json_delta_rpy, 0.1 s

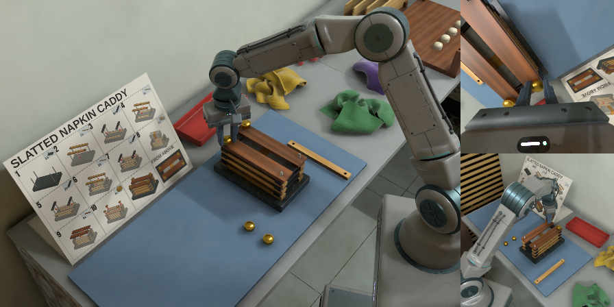R 590 -152 140, 0 1 -100, 83 56 0, 24. Base. Camera 350 759 1091, 17 -66 -73, -97 -24 0

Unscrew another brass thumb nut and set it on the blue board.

{"arm": {"position": {"x": 0.3, "y": 0.5, "z": 0.0}, "rotation": {"roll": 0.0, "pitch": 0.0, "yaw": -0.9}, "grip": 0.00}}
